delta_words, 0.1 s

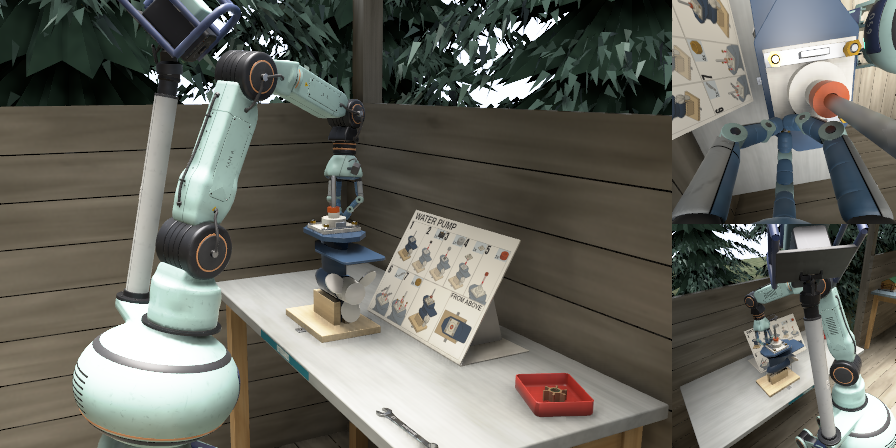R 14 317 1711, -4 99 -13, -98 -1 20, 6, tips 0 -9 145, 10 1 144, -11 8 146. Base. Camera 1313, 0 20 98, 100 0 0

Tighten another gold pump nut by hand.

R down 1 away 2 tipnear 4 cw 27 tipright 3 close 6t500506497i487503495m513490492 B500500500
